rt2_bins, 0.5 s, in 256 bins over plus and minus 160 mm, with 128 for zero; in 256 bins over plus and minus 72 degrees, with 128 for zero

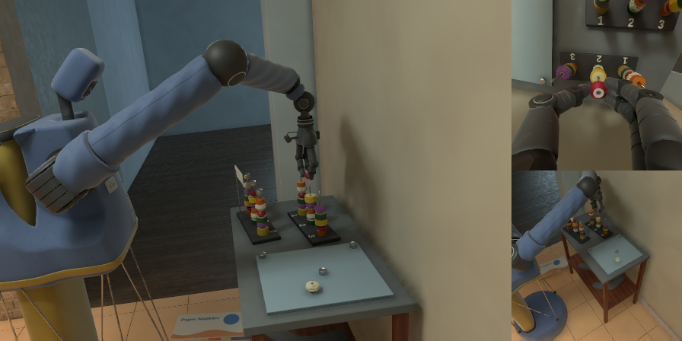R 833 110 228, 0 -1 -100, -16 99 -1, 21, tips 0 -22 176, 15 21 178, -15 22 178. Base. Camera 556 -1370 736, 5 95 -31, 99 -8 -9

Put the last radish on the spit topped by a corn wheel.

0 128 129 126 128 128 128 245 128 128 128 128 128 128 128 128 128 128 128 128
